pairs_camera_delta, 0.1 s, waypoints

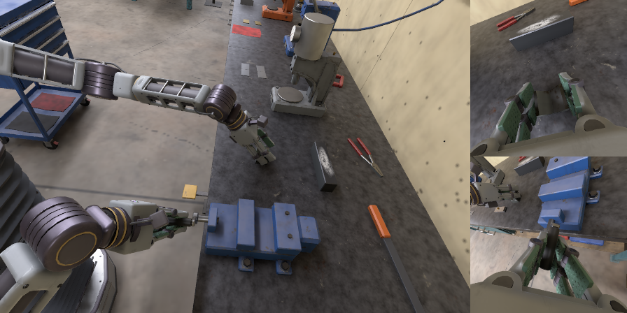R -133 138 537, 41 16 90, -11 99 -13, 17. L 98 -16 802, 60 56 57, -5 74 -67, 50. Camera 599, 13 -67 -73

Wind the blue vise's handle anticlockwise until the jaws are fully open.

R: position x=+1 y=-44 z=+27 rotation rx=+0.2 ry=+0.2 rz=-0.3 grip=-5 | L: position x=+1 y=+0 z=+0 rotation rx=+0.0 ry=+0.2 rz=+0.0 grip=-10
